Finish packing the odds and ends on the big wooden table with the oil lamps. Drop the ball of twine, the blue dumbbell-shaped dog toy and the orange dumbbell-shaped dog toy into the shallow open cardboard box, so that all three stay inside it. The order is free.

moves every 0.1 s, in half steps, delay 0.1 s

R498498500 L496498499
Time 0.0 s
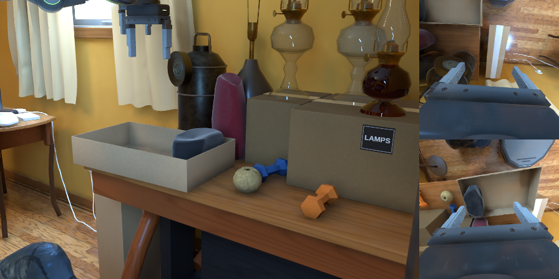C515 R461518524500600500418500558110e457475452 L436505626500600500418500558110e372475598

R512498490500500498500
R534500477499500494500
R559502463497500491500
R581504453498498489486
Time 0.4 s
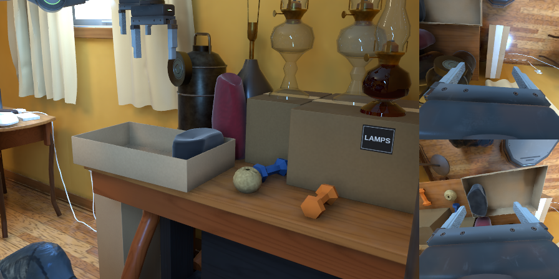C515 R469519519503600499418503558110e459464447 L436505626500600500418500558110e372475598

R591502444498498488500
R593502443496498487478
R592502445496498487500
R594502445498498486481
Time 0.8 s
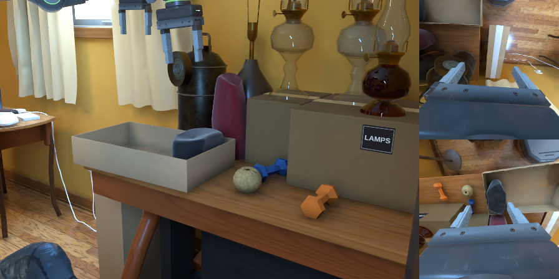C515 R490520507512599496418512556074e461442444 L436505626500600500418500558110e372475598

R593500443498500486500
R591500440498500486500
R591500440500498486500
R591498440500498486500
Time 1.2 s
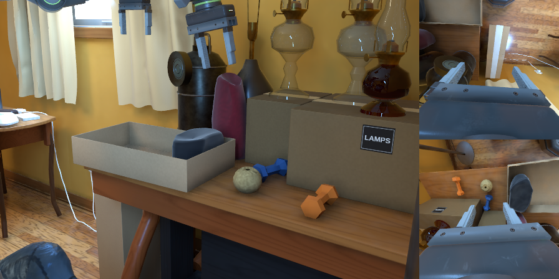C515 R512521495522597496419521555063e461434444 L436505626500600500418500558110e372475598

R592498438500498486500
R589498440503498484500
R587498440503498484500
R587498440501498484500
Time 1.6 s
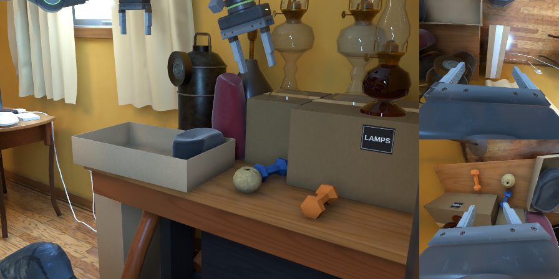C515 R534521481533595498421529554063e460440443 L436505626500600500418500558110e372475598

R587500442503498484500
R585500443503498484500
R571500453502500486500
R550500468502500490500
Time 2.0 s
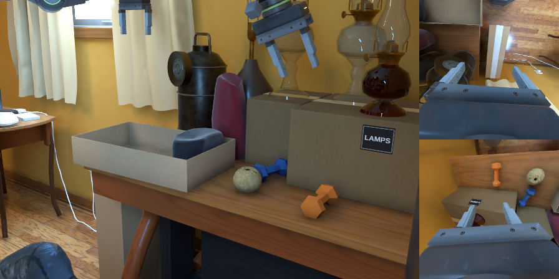C515 R553521468543590500424536554063e461452446 L436505626500600500418500558110e372475598

R525500482499500494500
R505500495
R496498501500500498500
hold
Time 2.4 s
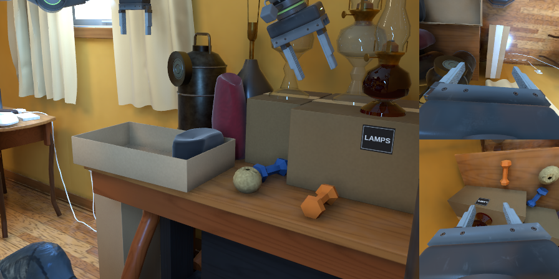C515 R557522466545589500425538553063e462455448 L436505626500600500418500558110e372475598

hold
hold
hold
R490496498
R490494498
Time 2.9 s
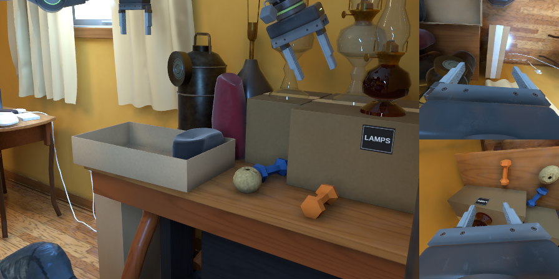C515 R556522466545589500425538553063e462454448 L436505626500600500418500558110e372475598

hold
hold
hold
R494498501 L496500499
R494504501e503516507 L496506499e502502502
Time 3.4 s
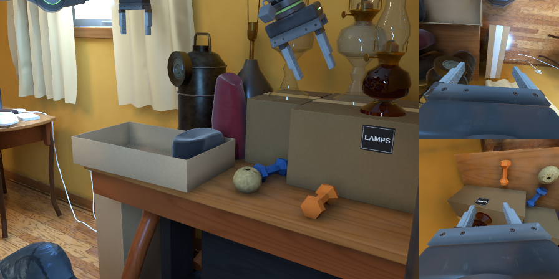C515 R556521466545589500425538553063e462454447 L436505626500600500418500558110e372475598

R496512499e503528507 L494514499e502512502
R496522499e503536509 L494524499e502520502
R496532499e503544509 L496534499e502526502
R496540499e503554509 L496542497e502534500
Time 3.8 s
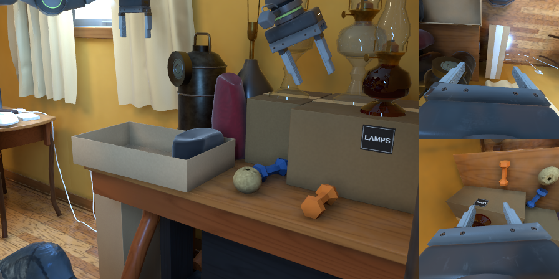C515 R556526466545589500425538553063e462460448 L435510626500600500418500558110e372481598

R496548499e503560509 L496550497e502540500
R494546499e503558509 L496546499e502538502
R494538497e503552507 L496540499e502534502
R496534497e503548507 L496536499e504532503
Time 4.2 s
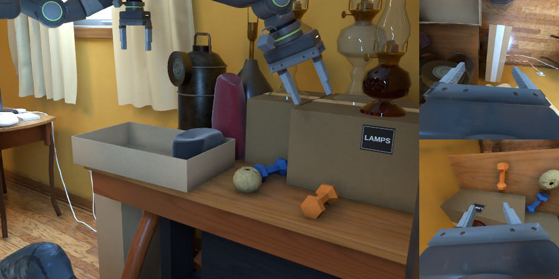C515 R556537466545589500425538553063e462470448 L436521626500600500418500558110e372491597

R496536499e503550509 L496538499e504534503
R496538499e503552509 L496538499e504534503
R496536499e503548507 L496536499e504534503
R496536499e503548507 L496538499e504534503
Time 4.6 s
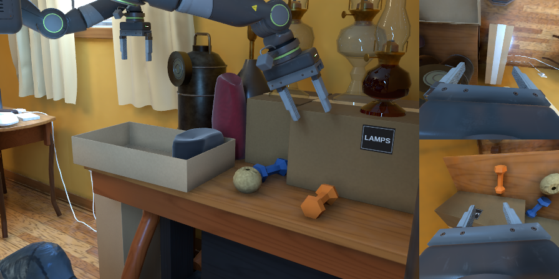C515 R556546466545589500425538553063e462480448 L436530626500600500418500558110e372500597

R494538499e503550507 L496540499e502534502
R494536499e503548507 L496538499e502534502
R496536499e503550507 L496538499e502534502
R496536499e503550509 L496538499e502534502
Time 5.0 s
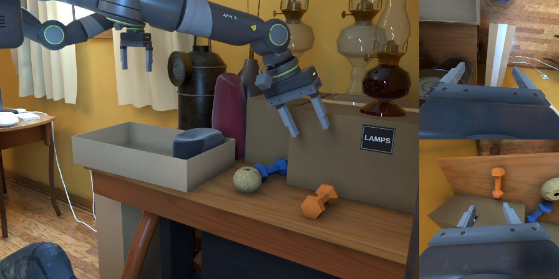C515 R556555466545589500425538553063e462489448 L435539626500600500418500558110e372509598

R496534499e503548507 L496536499e504532503
R496534499e503546507 L496536499e504532503
R496534499e503546507 L496534499e504532503
R496534499e503548507 L498536500e504532503
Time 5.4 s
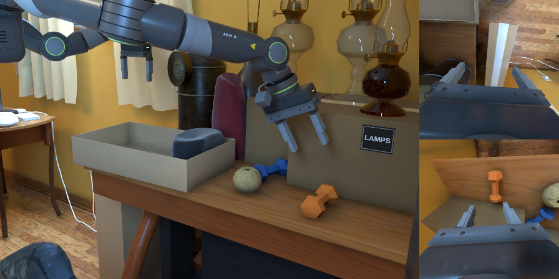C515 R556564466545589500425538553063e462497448 L435547626500600500418500558110e372518598

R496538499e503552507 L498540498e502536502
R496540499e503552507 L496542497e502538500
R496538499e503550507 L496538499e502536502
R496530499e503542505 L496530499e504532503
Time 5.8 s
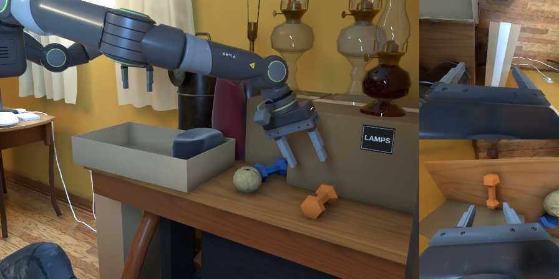C515 R556573466545589500425538553063e462507448 L436557626500600500418500558110e372527598

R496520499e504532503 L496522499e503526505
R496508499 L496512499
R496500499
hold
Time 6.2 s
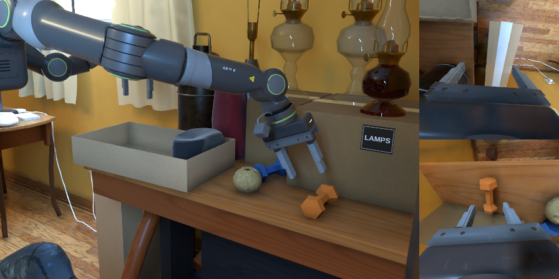C515 R556577466545589500425538553063e462510448 L436561626500600500418500558110e372531598

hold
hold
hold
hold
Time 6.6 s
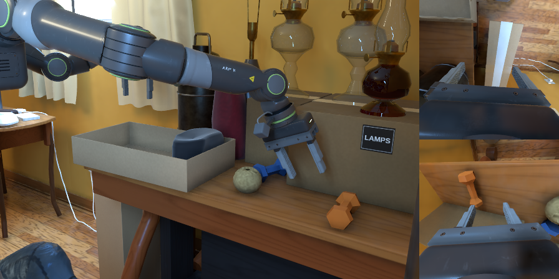C515 R556577466545589500425538553063e462510448 L435561626500600500418500558110e372531598

R511520494499498496500
R526542490495498493500
R532556493
R531558497499500496500
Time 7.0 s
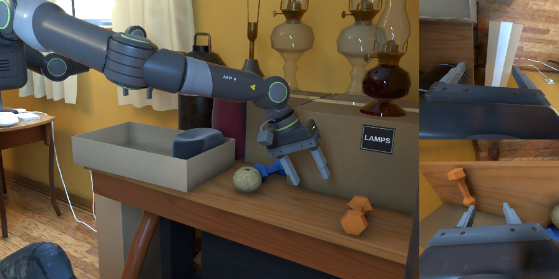C515 R560583465547588498425541552063e464520455 L435561626500600500418500558110e372531598

R522548500
R512532500498500500471
R504514499
R498504500
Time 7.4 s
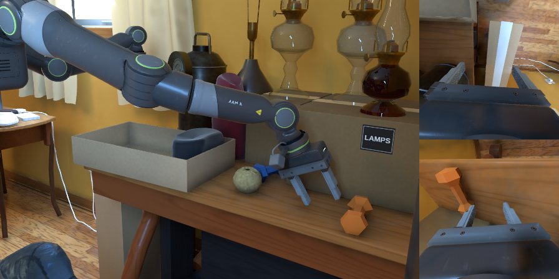C515 R566593465548588498425542552063e468526467 L435561626500600500418500558110e372531598

R496498499500500498500
hold
hold
hold
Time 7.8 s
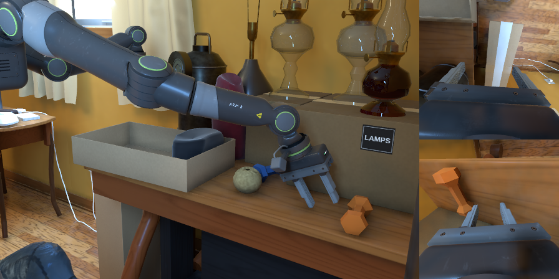C515 R566594465548587498425542552035e468526467 L435561626500600500418500558110e372531598

hold
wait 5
R494494501
hold
hold
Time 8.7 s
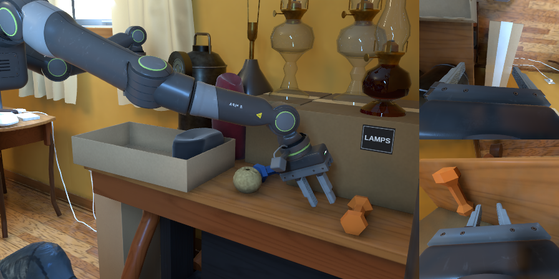C515 R566594465548587498425542552034e468526467 L435561626500600500418500558110e372531598

hold
R493484495496500497500
R490472486495498495500
R495458471489496492500
R500450462482494487518
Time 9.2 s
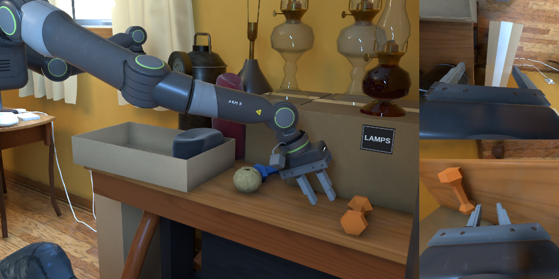C515 R565590463550586496426546549034e466524460 L436561626500600500418500558110e372531598

R503446458480492486500
R503450460482492487523
R501460468486496489500
R500474478491498494500
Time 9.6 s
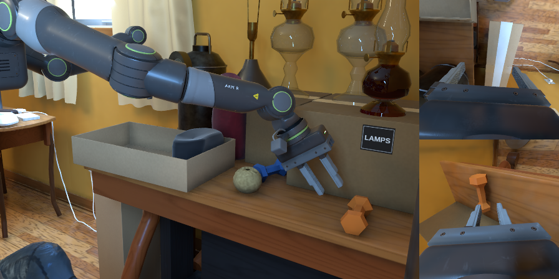C515 R567579453559579486429560537056e463517452 L435561626500600500418500558110e372531598

R500486490494498497500
R496494497
hold
hold
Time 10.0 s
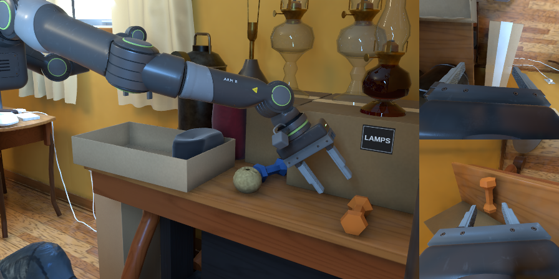C515 R567578452560578484429562535057e463516451 L435561626500600500418500558110e372531598

R496496499
L496502497
R496496499e502508502 L496508497e502504500
Re502510498 L498512500e504512503
Re502510498 L498518500e504516503
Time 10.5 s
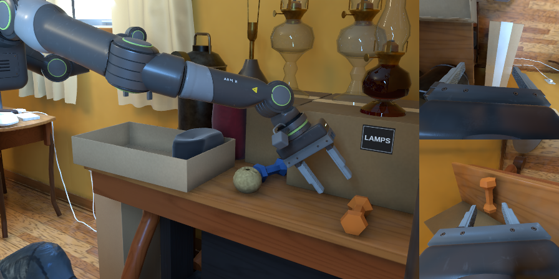C515 R567578452561578485430562535057e463517450 L435563626500600500418500558110e372533598

R496494499e502510498 L496522499e502520502
Re503510496 L496528499e502524502
R496494499e503512496 L496532499e502530502
Re503512496 L496534499e502532502
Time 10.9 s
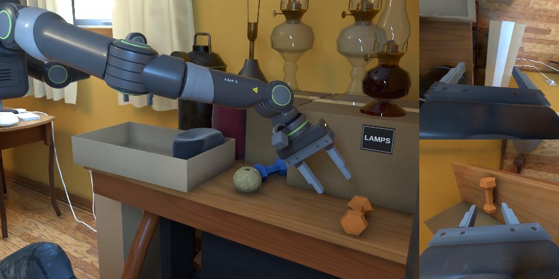C515 R567577452561578484430562535057e463518448 L435569626500600500418500558110e372540598

Re503512496 L498538500e502534502
Re502512498 L498540500e502536502
Re502512498 L496538499e502536500
R496496499e502512500 L496538499e502536500
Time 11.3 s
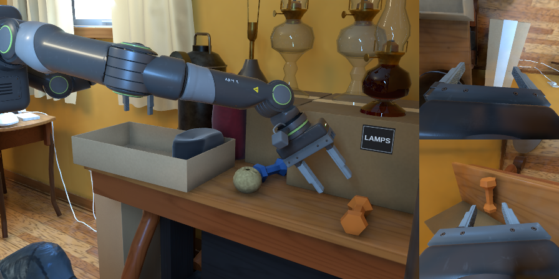C515 R567577452561578484430562535057e463518447 L436578626500600500418500558110e372549598

Re502512500 L496538499e502534500
Re502512500 L498536498e502532500
Re502510502 L498532498e502530500
Re502510502 L496528499e502528502
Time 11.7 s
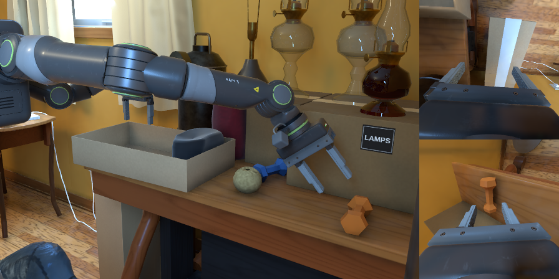C515 R567577452561578485430562535057e463519447 L436586626500600500418500558110e372557598

R494496499e502510502 L496524499e502522502
R494498499e502510502 L498520500e502516502
L498514500e502510500
L496508499e502504500
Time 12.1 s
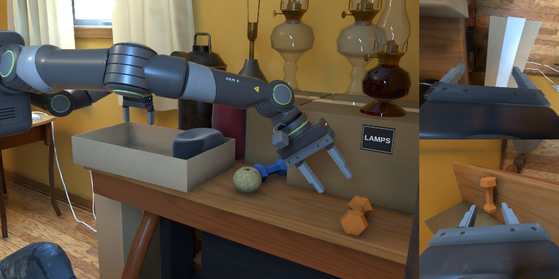C515 R567577452561578485430562535057e463519447 L436592626500600500418500558110e372562598

L496502499
hold
hold
R510518491502500498500
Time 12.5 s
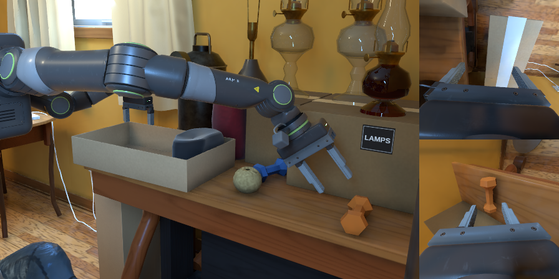C515 R567577452560578484429562535057e463519447 L435592626500600500418500558110e372562598

R526538488
R534554490
R536554492
R529544495
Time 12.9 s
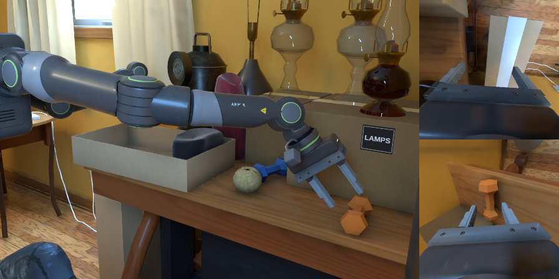C515 R575588449561578486430561536057e468538456 L436592626500600500418500558110e372562598

R519530497498502498477
R507514497
R498504498500500500500
hold
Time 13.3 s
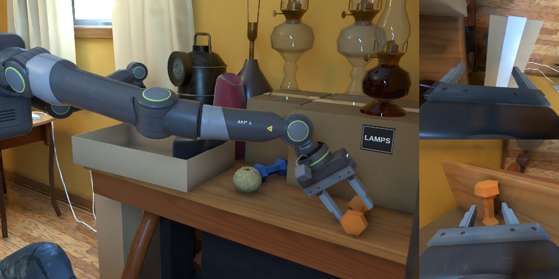C515 R579593449561578485430561536056e472542466 L435592626500600500418500558110e372562598

hold
R494496501
hold
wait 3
R494492501 L498494500
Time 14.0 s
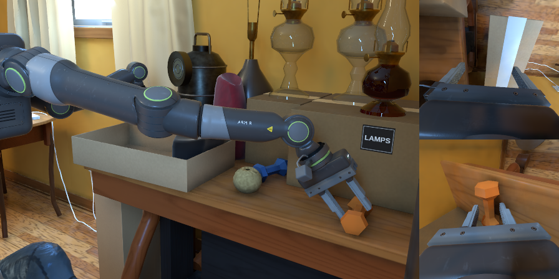C515 R579593449561578485430561536047e473542466 L435592626500600500418500558110e372562598

R494482501e501490504 L498484500e502482502
R492468499e501476504 L496472499e502468500
R492454499e501464504 L496458499e502458500
R492446501e500460500 L496448499e504452503
